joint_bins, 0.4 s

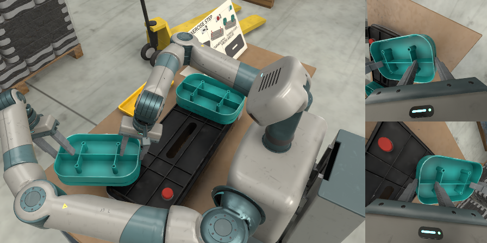R joints 92 13 -83 122 -103 92 -11, 491 64 194, 28 16 -95, 82 47 32, 58. L joints 89 24 -77 60 100 -107 -21, 700 186 195, -28 -16 -95, 82 48 -32, 58. Torso joints 674. Base. Camera 17 493 1064, 35 -56 -75, -86 -52 -1

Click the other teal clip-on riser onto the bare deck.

138 98 122 138 139 148 223 111 140 117 102 149 145 133 102 112 128 128 128 128
